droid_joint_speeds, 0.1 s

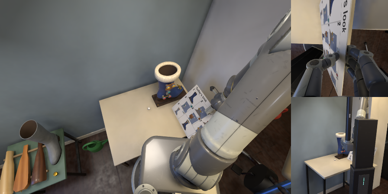R joints 29 25 -6 131 -1 28 18, 390 -223 250, 0 0 -100, 43 -90 0, 0, tips 0 -12 175, 30 10 178, 0 10 179, -30 11 178. Torso joints 891. Base. Head 5 59. Camera 8 162 1005, 51 5 -86, 9 -100 0

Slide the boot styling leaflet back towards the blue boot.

[-0.21, -0.19, 0.00, 0.37, 0.04, -0.23, 0.19, 1.00, 0.000, 0.000, 0.000, 0.000, 0.000, 0.000, 0.000, 0.000, 0.000, 0.000, 0.000, 0.000, 0.000, 0.000, 0.000, 0.00, 0.00, 0.00]
